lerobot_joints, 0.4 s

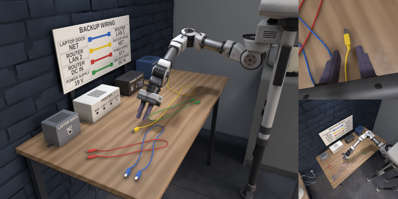R joints 8 102 -104 105 -98 39 27, 634 461 55, 13 58 -81, 97 -23 0, 29. Torso joints 586. Base. Camera 158 1284 597, 42 -80 -43, -89 -46 -1
{"j1.pos": 8.1, "j2.pos": 102.1, "j3.pos": -104.3, "j4.pos": 105.0, "j5.pos": -97.6, "j6.pos": 39.3, "j7.pos": 26.7, "grip.pos": 26, "t1.pos": 586.2, "forward.pos": 0.0, "left.pos": 0.0, "turn_left.pos": 0.0}

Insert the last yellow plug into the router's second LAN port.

{"j1.pos": 6.0, "j2.pos": 98.4, "j3.pos": -101.6, "j4.pos": 96.8, "j5.pos": -83.3, "j6.pos": 44.0, "j7.pos": 14.6, "grip.pos": 20, "t1.pos": 586.2, "forward.pos": -0.1, "left.pos": 0.0, "turn_left.pos": 0.0}
